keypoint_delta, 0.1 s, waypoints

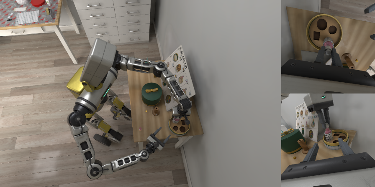R 148 1099 270, 67 18 72, 73 0 -68, 66. L 246 1083 376, 0 100 0, -100 0 -4, 23. Base. Camera 1200, -1 89 46, 100 1 0

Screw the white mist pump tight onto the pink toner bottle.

R500499501500502498500502498 L500508500523499501477499499 B500500499
